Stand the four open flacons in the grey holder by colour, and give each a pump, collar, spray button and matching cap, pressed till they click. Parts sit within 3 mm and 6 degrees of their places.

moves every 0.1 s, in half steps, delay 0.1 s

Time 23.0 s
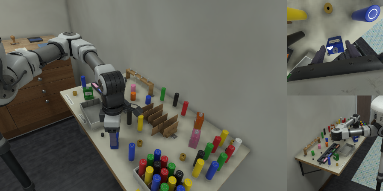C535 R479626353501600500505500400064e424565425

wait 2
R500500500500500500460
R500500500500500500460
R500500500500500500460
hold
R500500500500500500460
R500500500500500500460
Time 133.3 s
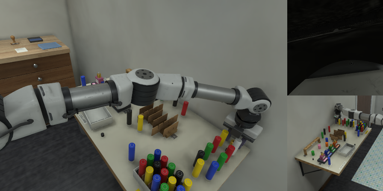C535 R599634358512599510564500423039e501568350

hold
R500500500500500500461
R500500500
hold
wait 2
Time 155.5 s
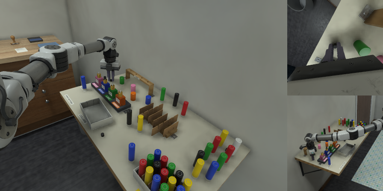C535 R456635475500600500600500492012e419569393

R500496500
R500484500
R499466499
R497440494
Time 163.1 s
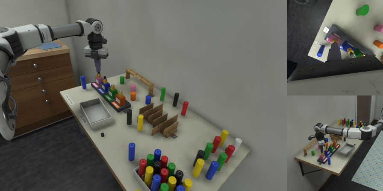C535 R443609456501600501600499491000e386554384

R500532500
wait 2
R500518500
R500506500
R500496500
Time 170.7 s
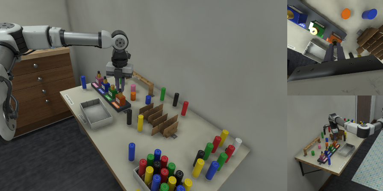C535 R478611412500600500600500491012e391551386

R500520500
R500524500
R499524499
hold
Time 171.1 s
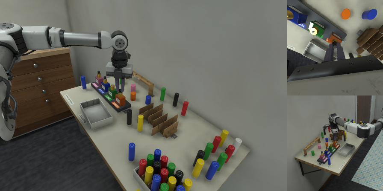C535 R478611412501600501600499491012e391551386

hold
R500512500
R500502500
R500496500
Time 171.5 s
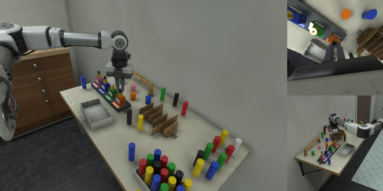C535 R478611412500600500600500491012e391551386

R500490500
R499490499
hold
hold
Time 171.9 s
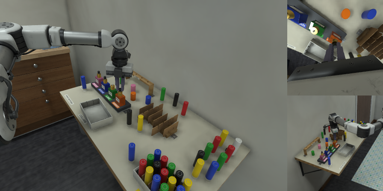C535 R478610411500600500600500491012e391550386

hold
R500504500
R500510500
hold
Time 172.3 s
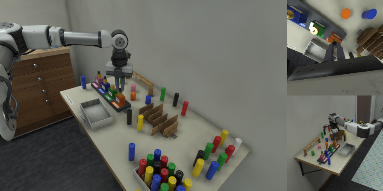C535 R478611411500600500600500491012e391551386

hold
hold
R500500500500500500519
hold
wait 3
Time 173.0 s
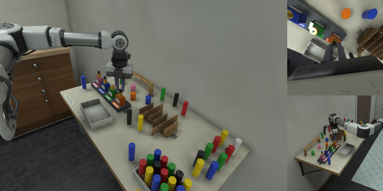C535 R478611411500600500600500491030e391551386

hold
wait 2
R501484499500498500503
R506468497500494500500
R515462492500482500500
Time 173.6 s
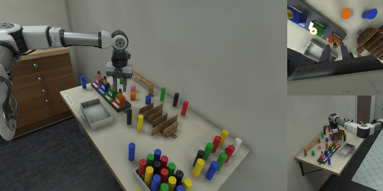C535 R479609411500600500600500493031e391549386

R523468487500470500500
R533476483500464500500
R539484481500462500500
R539490478500462500500
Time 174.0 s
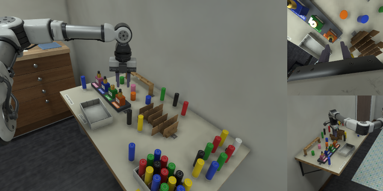C535 R483603409500600500599499511034e395546386

R539494478500462500500
R541496477500462500500
R542498478500462500500
R541500479500462500500
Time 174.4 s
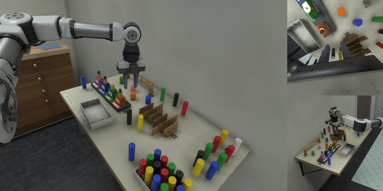C535 R493601403500600500591500542034e404542388

R539502478500462500500
R539502478500462500500
R541500477500462500500
R542500478500464500500
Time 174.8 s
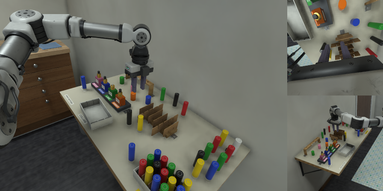C535 R502602399500600500575500566034e412540389

R542500478500464500500
R539500478500462500500
R539500478501462499500
R541500477501462499500
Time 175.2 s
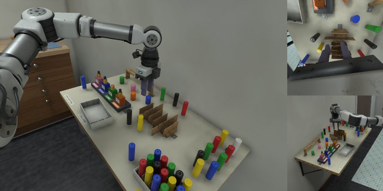C535 R511602394500600500553500585034e421538390

R542500478500462500500
R541500479500462500500
R539500478500464500500
R541500477500464500500
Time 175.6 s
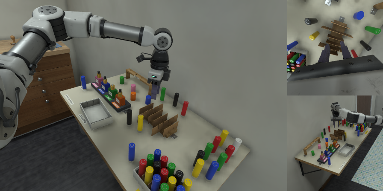C535 R520602389500600501527499596034e430536389

R541500477500462500500
R539502478500462500500
R539500478501462499500
R542500478501462499500
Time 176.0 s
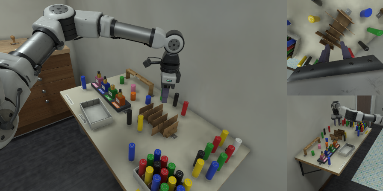C535 R528602384500600500499500600034e439535387

R542500478500462500500
R541500477500464500500
R539500478500464500500
R539500478500462500500
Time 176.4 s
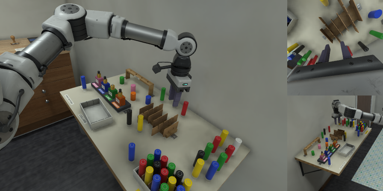C535 R537602379500600501472500596034e448534385

R541502479500462500500
R542500478501462499500
R541500477501462499500
R541500477500464500500
